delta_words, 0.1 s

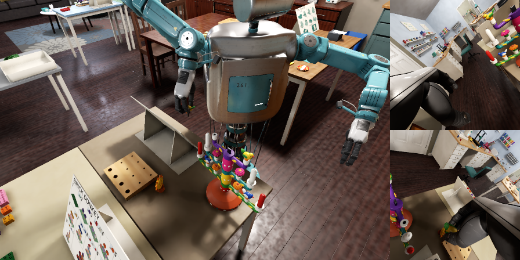R -39 450 619, 7 99 15, -47 17 -87, 14, tips 15 31 125, 21 58 126, 4 62 125. L 512 596 502, -14 96 -23, 49 27 83, 59, tips 15 -10 124, 22 -84 125, 4 -84 125. Base. Camera 1628, -2 67 74, 100 3 0

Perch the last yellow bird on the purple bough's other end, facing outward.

R right 47 down 5 near 12 cw 13 tipright 1 close 14t501508498i500495499m500499500 L right 0 tipaway 0 open 1t500499500i500501500m500500500 B500500500
